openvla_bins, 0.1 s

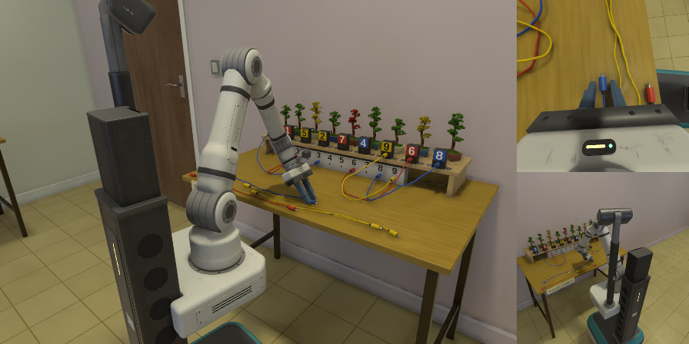R 185 95 1263, 46 88 -7, -67 29 -69, 25. Base. Camera 568, -4 -93 -36

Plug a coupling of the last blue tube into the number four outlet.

128 128 128 128 128 128 0 128 128 128
